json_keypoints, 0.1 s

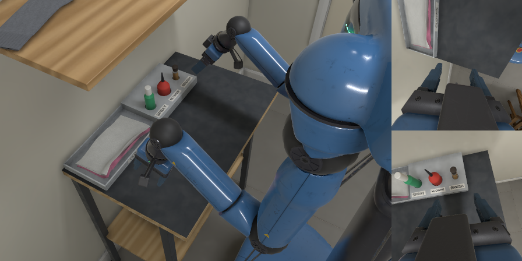R 566 -312 936, 58 -1 -82, -2 -100 0, 80. L 475 166 930, 33 -1 -94, -94 2 -33, 69. Base. Camera 65 608 1794, 33 -56 -76, -88 -48 -2
{"right": {"points": [497.0, -309.9, 1034.5, 567.4, -261.3, 936.5, 565.0, -361.8, 936.5]}, "left": {"points": [435.5, 167.6, 1043.6, 433.5, 167.3, 915.7, 517.2, 165.3, 945.2]}, "base": [0.0, 0.0, 0.000]}

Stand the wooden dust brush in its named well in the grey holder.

{"done": true}
